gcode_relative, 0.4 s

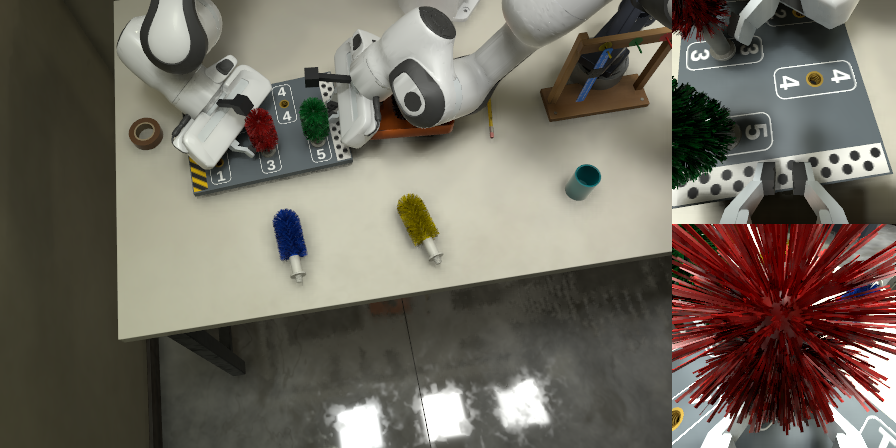R 561 -366 54, -17 83 -54, 98 20 0, 33. L 415 -309 41, 45 -42 -78, -68 -73 0, 14. Camera 826 150 1013, -23 -29 -93, -68 73 -6

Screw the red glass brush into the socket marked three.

T1 G91 G1 X9.2 Y4.7 Z-0.1 A0.0 B-0.2 C31.4 S33.1
T2 G91 G1 X0.4 Y0.4 Z0.0
